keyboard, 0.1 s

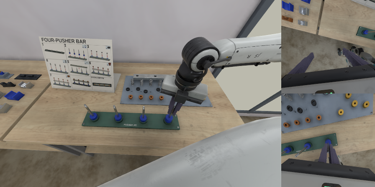R 136 379 219, 0 100 0, 93 0 -38, 9. L -526 224 74, 0 100 0, 94 0 34, 128. Base. Head -20 50. Camera 480, 0 77 64, 100 0 0

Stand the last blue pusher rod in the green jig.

R> f4 x9
